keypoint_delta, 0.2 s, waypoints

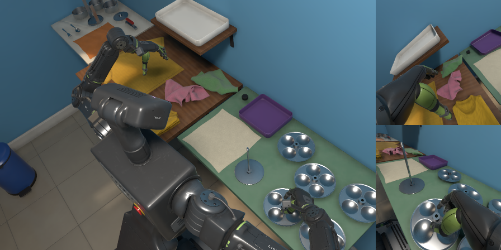R 153 1143 506, -47 86 18, 37 0 93, 24, tips 15 20 124, 15 73 125, 6 44 74, -10 40 66, -22 39 59. L -295 864 1038, 0 100 0, -73 0 -69, 96, tips 15 12 123, 21 -106 124, 4 -106 125, -13 -107 122, -28 -104 102. Base. Camera 1182, -14 77 62, 98 18 0

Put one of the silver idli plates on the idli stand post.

R500506500500500500500500500t500500500i500500500m500500501r500500500l500500500 L500500500 B500500500
